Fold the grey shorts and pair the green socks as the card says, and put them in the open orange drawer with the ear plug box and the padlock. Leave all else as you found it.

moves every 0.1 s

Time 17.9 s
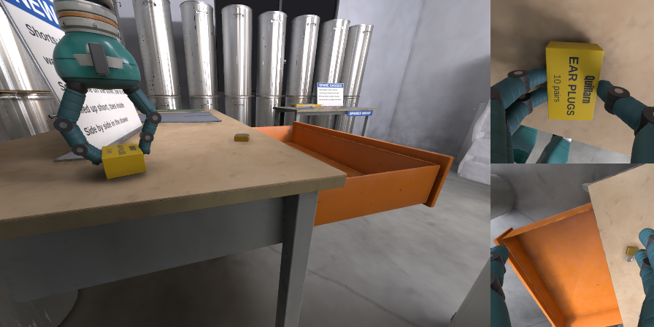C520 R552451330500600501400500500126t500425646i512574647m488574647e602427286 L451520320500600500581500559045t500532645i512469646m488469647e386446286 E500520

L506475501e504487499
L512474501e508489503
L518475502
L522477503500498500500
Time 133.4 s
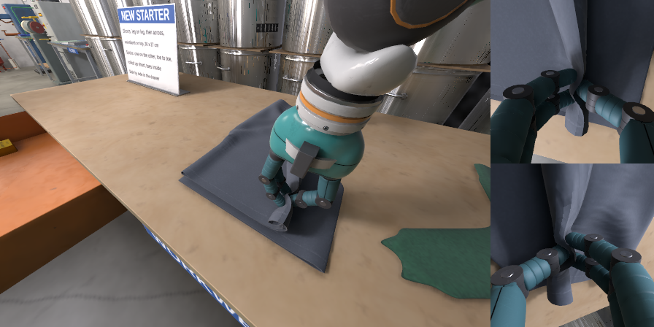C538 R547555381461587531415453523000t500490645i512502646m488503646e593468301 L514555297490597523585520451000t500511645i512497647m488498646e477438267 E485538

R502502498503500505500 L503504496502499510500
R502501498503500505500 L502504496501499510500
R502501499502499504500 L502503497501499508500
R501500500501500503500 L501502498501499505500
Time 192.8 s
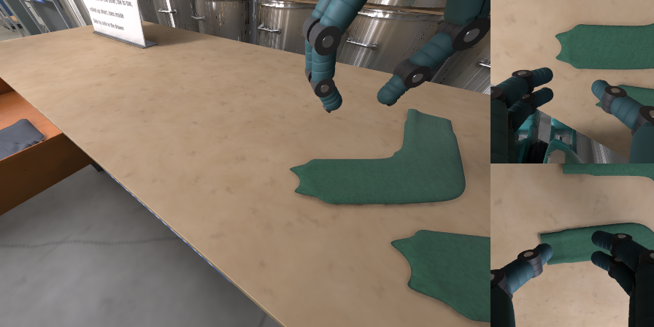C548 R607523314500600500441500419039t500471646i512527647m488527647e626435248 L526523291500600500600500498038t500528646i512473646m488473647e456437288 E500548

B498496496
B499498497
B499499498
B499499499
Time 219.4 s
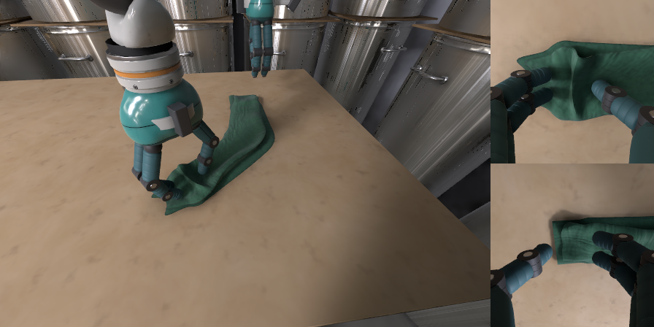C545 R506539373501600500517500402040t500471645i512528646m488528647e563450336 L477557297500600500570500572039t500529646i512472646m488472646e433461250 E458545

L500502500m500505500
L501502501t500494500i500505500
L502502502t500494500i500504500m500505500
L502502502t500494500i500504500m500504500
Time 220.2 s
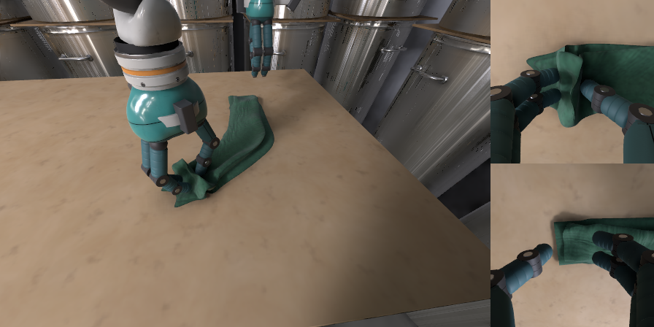C545 R506539373500600500517500402040t500471645i512528646m488528647e563450336 L478557299500600500570500572018t500517645i512481646m488482646e434462251 E458545

L502502502t500496500i500504500m500504500
L502502501t500496500i500504500m500504500
L502503502t500496500i500504500m500504500
L502502502t500496500i500504500m500504500
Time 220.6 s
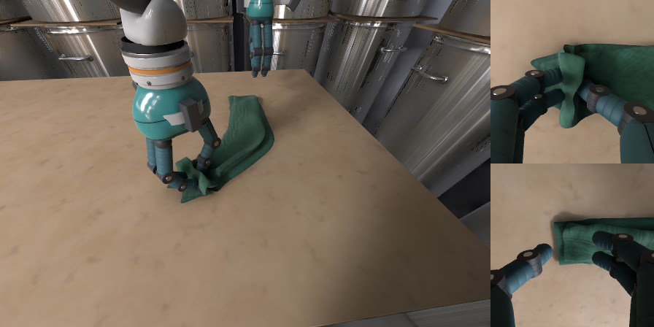C545 R506539373500600500517500402040t500471645i512528646m488528647e563450336 L479557300500600500570500572009t500512645i512485646m488486646e435462251 E458545

L502502501t500496500i500504500m500504500
L502502502t500496500i500504500m500504500
Lt500496500i500505500m500504500
L501503500t500496500i500505500m500504500
Lt500495500i500506500m500505500
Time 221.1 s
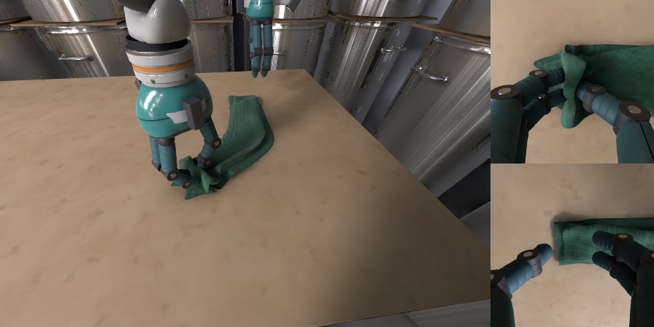C545 R506539373500600500517500402040t500471645i512528646m488528647e563450336 L480557300500600500570500572003t500509646i512487647m488489647e436463252 E458545

Lt500500499i500506500m500505500
L500503499t500500499i500502499m500506499
L500502500m500507499
Lm500507499
L501502500t500499499
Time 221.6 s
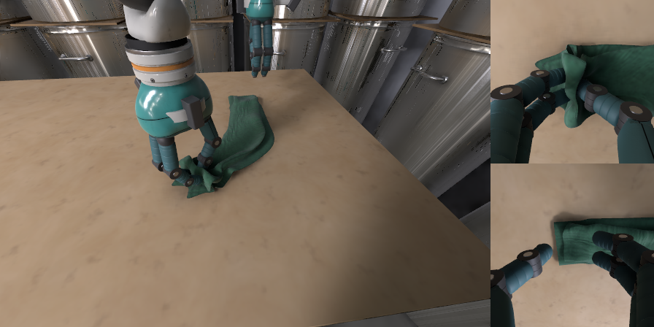C545 R506539373500600500517500402040t500471645i512528646m488528647e563450336 L480557300500600500570500572003t500511646i512488647m488493648e436463252 E458545

Lt500494497i500505498m500505497
Lt500483492i500514494m500513493
L501502500500500499500t500474485i500521490m500520489
L501499501502500498500t500472483i500522489m500523488
L502496501503500497500
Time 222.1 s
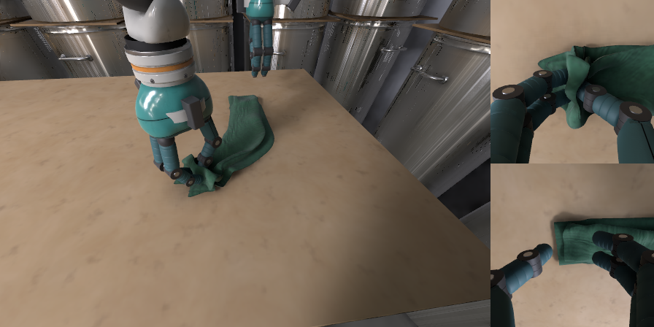C545 R506539373500600500517500402040t500471645i512528646m488528647e563450336 L480557300501600501570498572000t500509645i512492646m488494647e435462251 E458545

L502492502504500496500
L503490504505500495500
L503489504506500494500i500519490
L504489504506500494500
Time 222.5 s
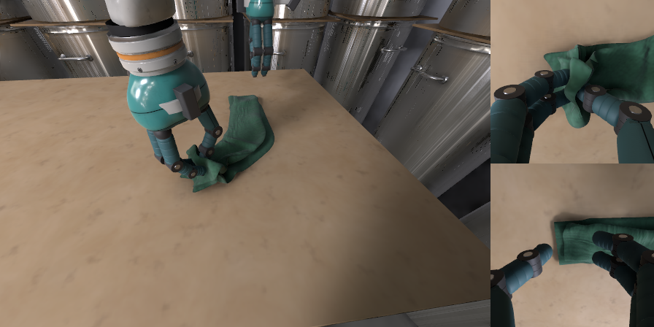C545 R506539373500600500517500402040t500471645i512528646m488528647e564450336 L481553302508599508569488571000t500508645i512493645m488494646e431460249 E458545

L504490504506500493500
L504491504507500493500
L503492504508499493500
L504492505508500492500m500522488
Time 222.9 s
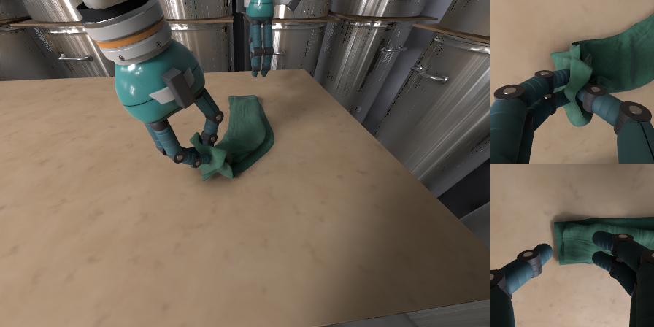C545 R506539373500600500517500402040t500471645i512528646m488528647e564450336 L483549304518596519567474569000t500508645i512493645m488494646e425459246 E458545

L504493505508500492500
L504494505508500492500
L504494504508500492500
L504494504507500493500
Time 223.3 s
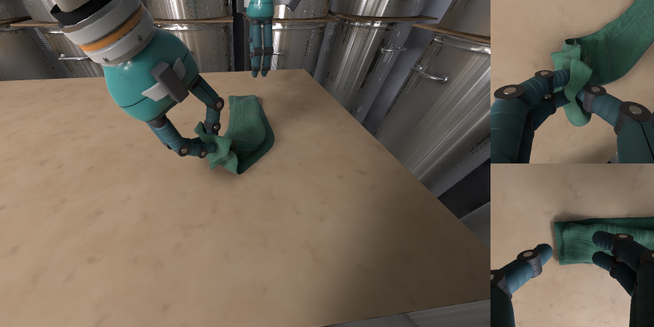C545 R506539373500600500517500402040t500471645i512528646m488528647e564450336 L486546306530591530563458565000t500508645i512493645m488495646e420460242 E458545

L502495503506500494500
L502497502504500496500
L501498502502500498500
hold
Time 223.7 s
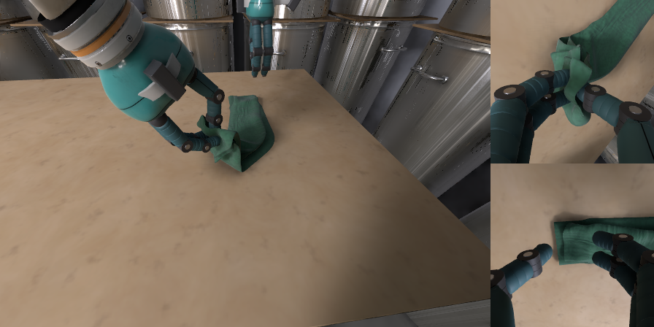C545 R506539373500600500517500402040t500471645i512528646m488528647e564450336 L487544307535586536560450562000t500508645i512493645m488495646e417461240 E458545

hold
hold
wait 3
L499502499
L498504498501500500500
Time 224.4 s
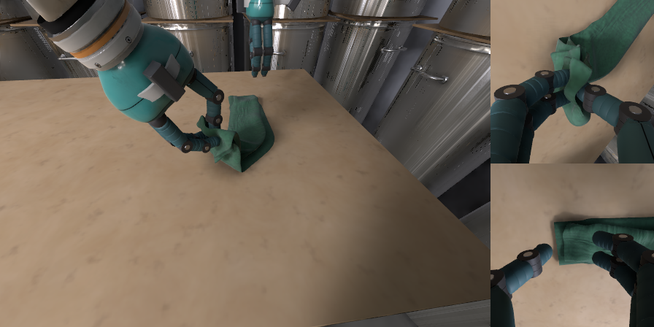C545 R506539373500600500517500402040t500471645i512528646m488528647e563450336 L486544307535586536560449562000t500508645i512493645m488495646e417462240 E458545

L497506496502500499500
L496508495
L495508496501500499500
L495508496502499498500
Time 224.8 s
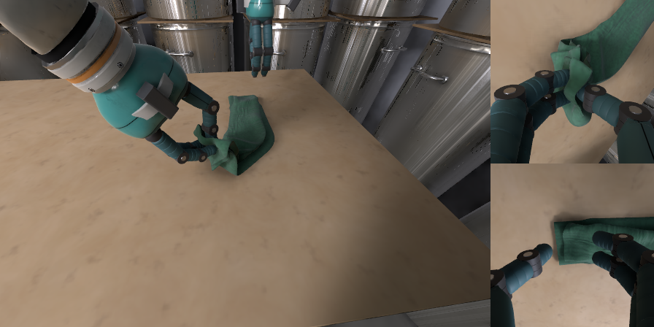C545 R506539373500600500517500402040t500471645i512528646m488528647e563450336 L485547305537585538559447561000t500508645i512493645m488495646e415464238 E458545

L496508496
L496508496502500499500e496503496
L496507496e496502496
L495507495
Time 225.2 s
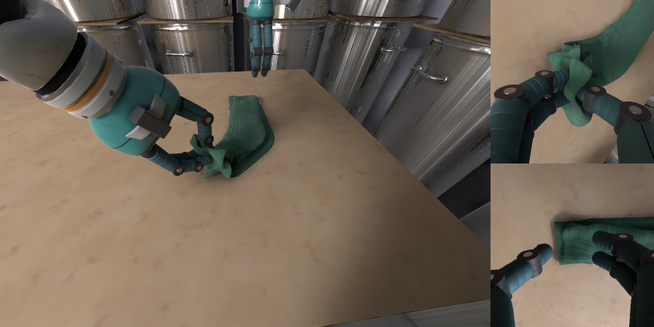C545 R506539373500600500517500402040t500471645i512528646m488528647e563450336 L483551303538583540558445560000t500508645i512494645m488495646e413466236 E458545

L495507495
L495505495499500501500
L495505495
L495505495499500501500
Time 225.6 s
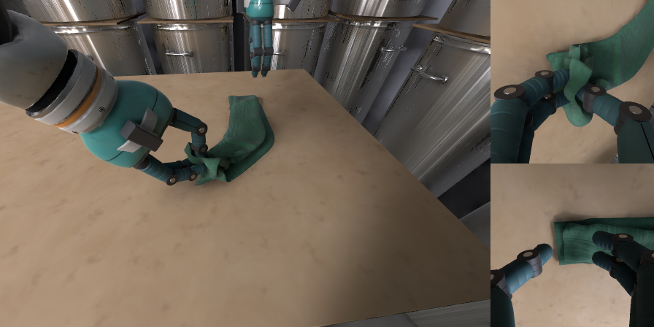C545 R506539373500600500517500402040t500471645i512528646m488528647e563450336 L481553301537584539558446561000t500508645i512494645m488495646e411467234 E458545

L494505494498500501500
L494503494498500502500
L494502494497500503500
L494502494497500503500
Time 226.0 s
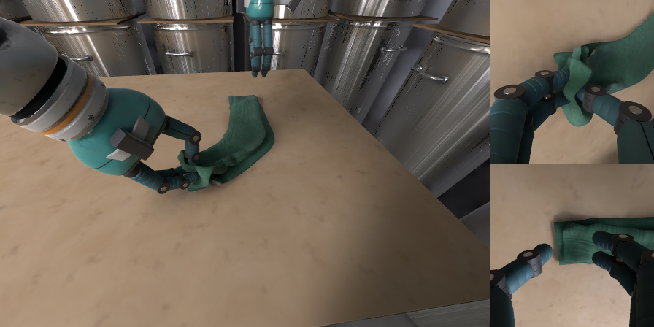C545 R506539373500600500517500402040t500471645i512528646m488528647e563450336 L478555298534587536560450562000t500508645i512493645m488495646e410466234 E458545

L495502495497500502500
L497501497498500502500
L499500499
L500500499
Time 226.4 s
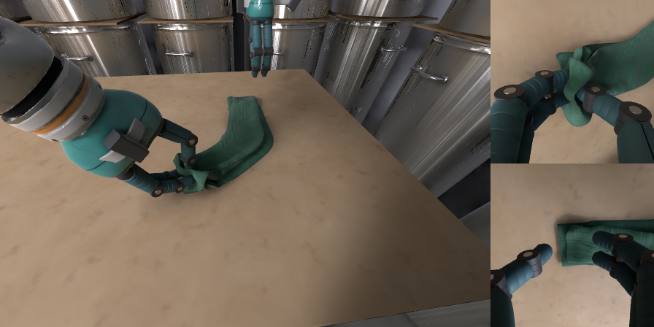C545 R506539373500600500517500402040t500471645i512528646m488528647e563450336 L477555297532588534561453563000t500508645i512493645m488495646e411465234 E458545

hold
hold
L500500500498500501500t500474484i500518491
L500499500497500502500t500483490i500510495m500512493
L500498500496500503500t500502498i500494500m500495499
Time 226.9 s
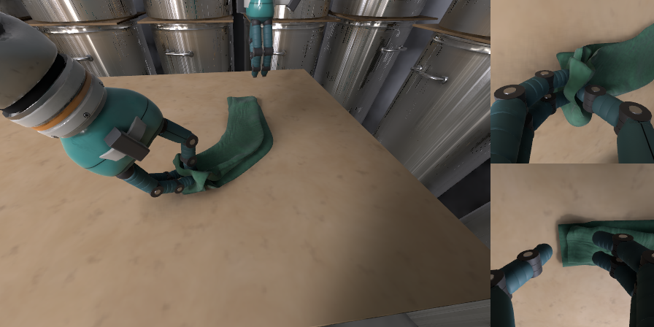C545 R506539373501600500517500402040t500471645i512528646m488528647e563450336 L477555297531590532562455564000t500508645i512493645m488494646e411464235 E458545

L499498499496500504500t500516500i500483501m500482500
L499498499495500504500t500519502i500481502m500480501
L499499498495500504500t500517502i500485502m500483501
L499499498495500505500t500507501i500494501m500493501
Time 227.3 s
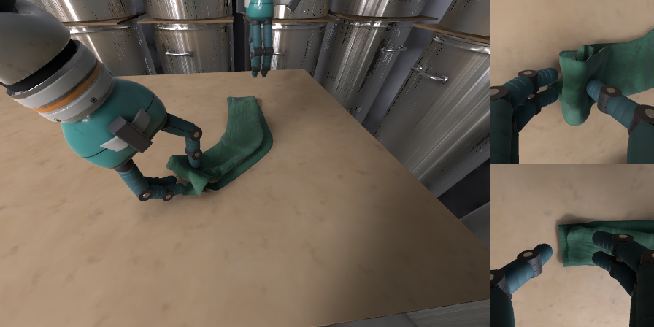C545 R506539373501600500517500402040t500471645i512528646m488528647e563450336 L476554296525593526565464567032t500525645i512476647m488476647e414462237 E458545

L498500497495500505500t500501500m500499500
L497501497495500505500e508493506
L496501496495500505500
L496500495495500505500
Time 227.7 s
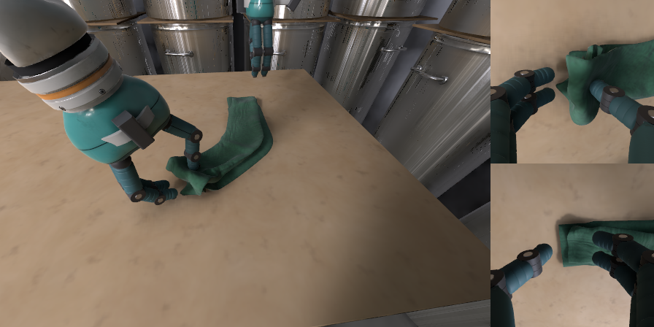C545 R506539373500600500517500402040t500471645i512528646m488528647e563450336 L475554295518597519567474570035t500527646i512474647m488475647e418459240 E458545

L495501494495500504500
L495501495495500504500
L495500495495500505500
L495500495496500505500
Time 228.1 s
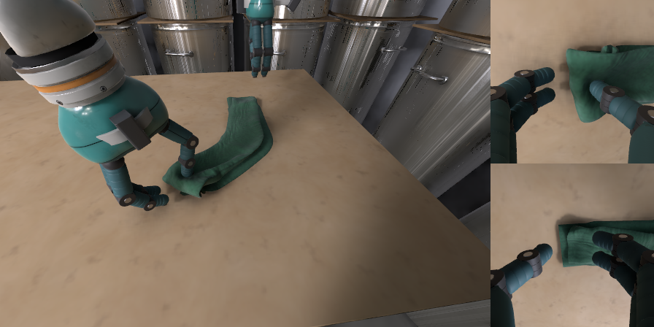C545 R506539373501600500517500402040t500471645i512528646m488528647e563450336 L472555292511599511568484571035t500527646i512474647m488475647e420458242 E458545

L495500495496500504500
L494500494496500503500
L494499494496500503500
L494499494497500503500
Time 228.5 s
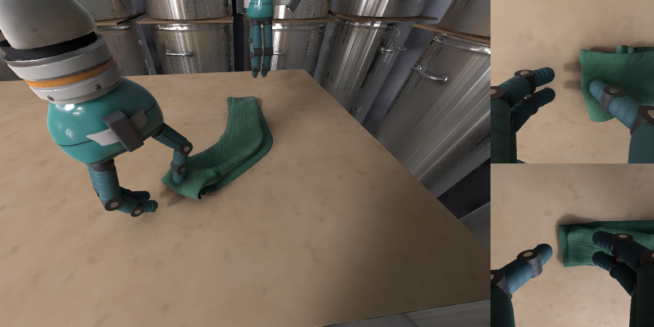C545 R506539373501600500517500402040t500471645i512528646m488528647e563450336 L470555290506600505569492572035t500527646i512474647m488475647e421456242 E458545

L495498494497500503500
L496496496497500503500
L497494497498500502500
L499493498498500501500
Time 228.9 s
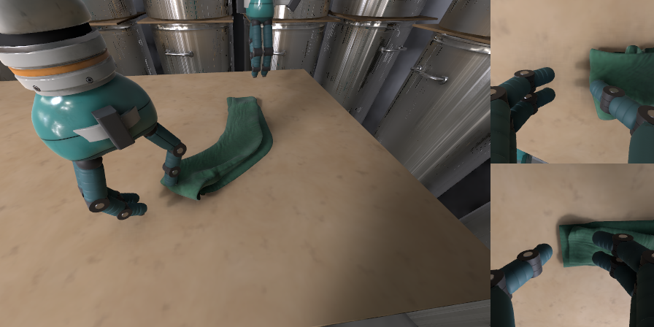C545 R506539373500600500517500402040t500471645i512528646m488528647e563450336 L468553288502600502569497572035t500527646i512474647m488475647e421455242 E458545

L499492499498500501500
L500492501499500502500
L502493502
L505495504
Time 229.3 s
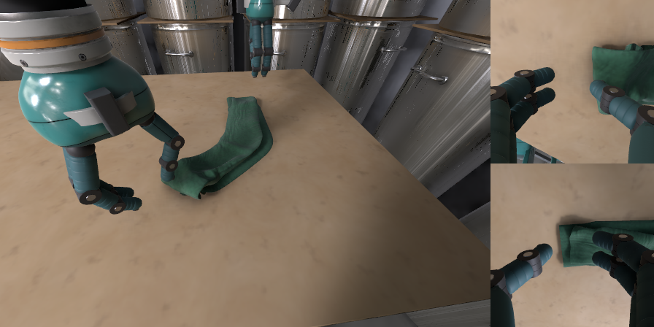C545 R506539373500600500517500402040t500471645i512528646m488528647e563450336 L468550288500600500569500572035t500527646i512474647m488475647e422452243 E458545

L505496505
L505496505
L506496506
L506495506
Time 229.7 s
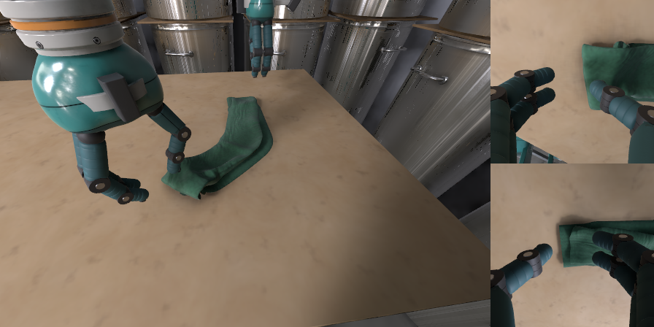C545 R506539373501600500517500402040t500471645i512528646m488528647e563450336 L470548290500600500569500572035t500527646i512474647m488475647e424452244 E458545

L505495506
L505496506
L506496505
L506496505
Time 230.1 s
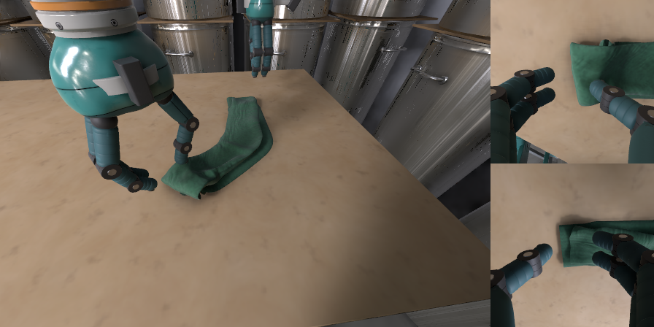C545 R506539373501600500517500402040t500471645i512528646m488528647e563450336 L472546292500600500569500572035t500527646i512474647m488475647e427452246 E458545

L505495506
L505495506
L506496505
L506496505
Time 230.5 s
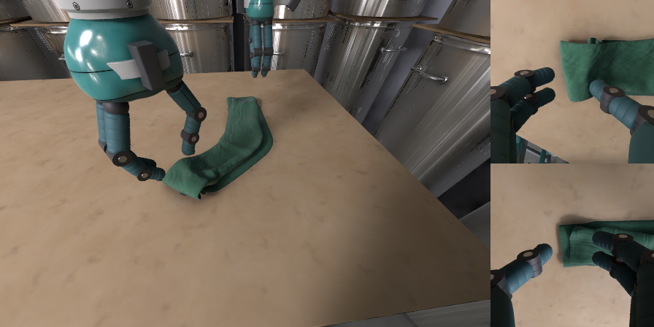C545 R506539373501600500517500402040t500471645i512528646m488528647e563450336 L475544295500600500569500572035t500527646i512474647m488475647e429452247 E458545

L505496506
L505496506
L505496505
L504496504
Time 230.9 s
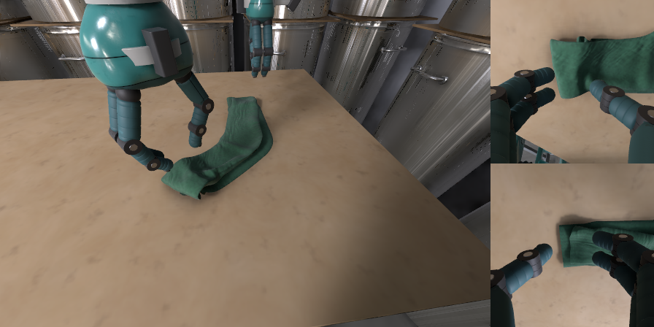C545 R506539373501600500517500402040t500471645i512528646m488528647e563450336 L477542297500600500569500572035t500527646i512474647m488475647e431451248 E458545

L503497503
hold
hold
hold
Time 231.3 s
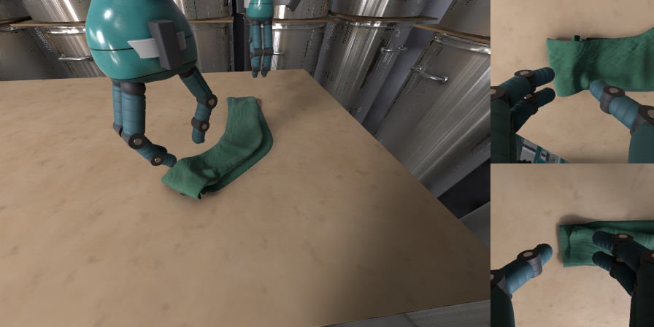C545 R506539373501600500517500402040t500471645i512528646m488528647e563450336 L478541298500600500569500572035t500527646i512474647m488475647e432451249 E458545

L503502503499498500500t500505500i500496500m500495500
L507505507498495501500
L512507510497493502500i500496500
L514509512496492503500t500501500
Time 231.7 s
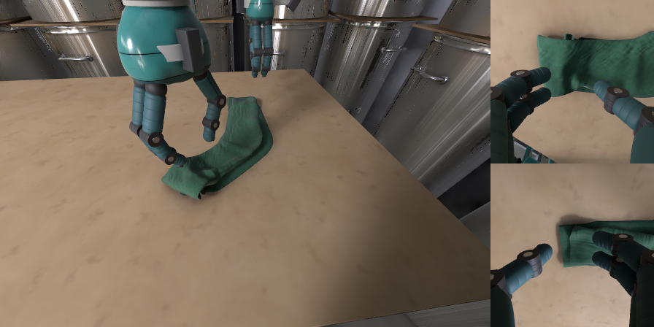C545 R506539373501600500517500402040t500471645i512528646m488528647e563450336 L481544302498600496563504577043t500531646i512471647m488470647e437454251 E458545

L514511512497492502500
L512513510497492502500
L507516507498495502500
L504518504
